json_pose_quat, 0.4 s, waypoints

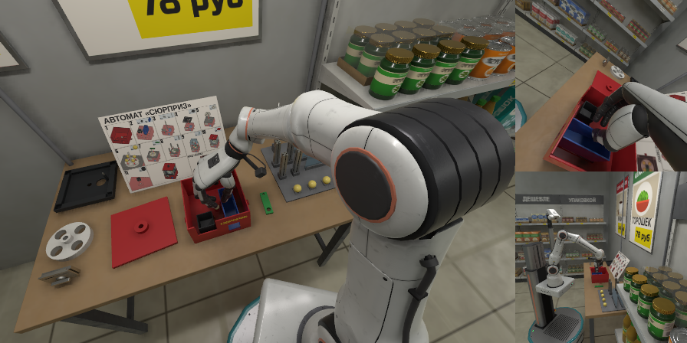R 376 374 110, 0 -1 -100, -46 89 -1, 13, tips 21 49 176, 33 83 178, 9 84 177, -14 58 92, -31 57 82. Base. Camera 17 173 722, 63 12 -77, 19 -98 0
{"arm": {"position": [0.376, 0.374, 0.110], "rotation": [0.001, 0.236, -0.972, 0.007], "gripper": 0.013, "thumb": [0.021, 0.049, 0.176], "index": [0.033, 0.083, 0.178], "middle": [0.009, 0.084, 0.177], "ring": [-0.014, 0.058, 0.092], "little": [-0.031, 0.057, 0.082]}, "base": [0.000, 0.000, 0.000]}

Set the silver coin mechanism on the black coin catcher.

{"arm": {"position": [0.321, 0.445, 0.150], "rotation": [0.003, 0.095, -0.995, 0.006], "gripper": 0.032, "thumb": [0.021, 0.040, 0.176], "index": [0.033, 0.093, 0.178], "middle": [0.009, 0.093, 0.177], "ring": [-0.015, 0.058, 0.093], "little": [-0.031, 0.056, 0.083]}}
